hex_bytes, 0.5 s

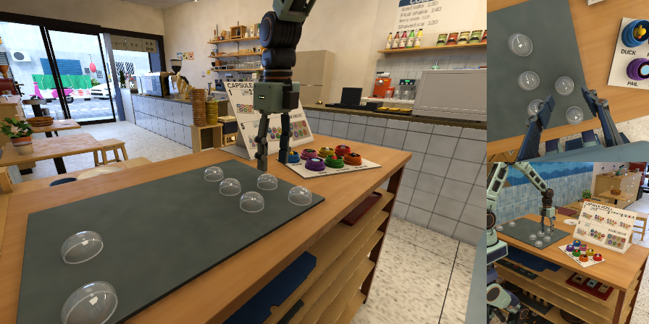R 77 186 524, 1 100 1, 75 -1 66, 66. Base. Camera 272, 0 35 94, 100 -1 0

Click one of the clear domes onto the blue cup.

8AB1FC7E17FB80D5CF84D800800800
